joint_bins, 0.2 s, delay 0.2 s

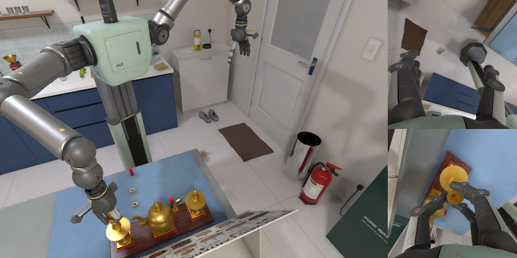R joints 95 54 -116 76 -69 8 -77, 566 -445 231, 0 0 -100, -98 -19 0, 26, tips 0 -17 145, 23 5 145, 0 27 147, -23 4 145. L joints -12 137 6 104 -66 41 -149, 456 471 517, 0 0 -100, 0 -100 0, 126, tips 0 76 145, 23 -74 147, 0 -74 147, -23 -74 147. Torso joints 918. Base. Camera 1035 -498 906, -54 56 -63, 74 68 -3

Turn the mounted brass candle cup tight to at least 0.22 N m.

123 130 138 127 123 124 207 24 128 128 128 128 128 128 128 128 128 128 128 128 128 128 128 128 128 128 128 255 128 128 128 128 128 128 128 128 128 128 128 128 128 128 128 128
